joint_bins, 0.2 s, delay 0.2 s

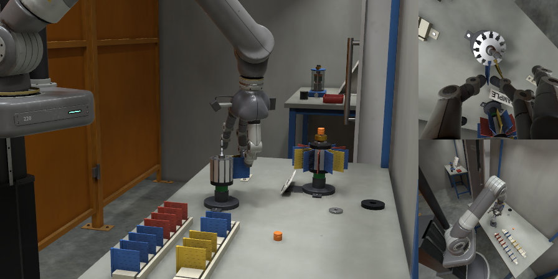R joints -24 42 27 100 -28 50 -100, 426 420 986, -11 9 -99, -79 60 14, 7, tips 0 -17 175, 30 99 174, 0 14 178, -30 98 174. Torso joints 871. Base. Camera 1180 -692 1296, -61 77 -20, 79 62 0

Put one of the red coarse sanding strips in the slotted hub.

130 122 130 128 129 134 127 21 128 127 129 128 131 125 128 128 129 128 135 123 128 128 128 128
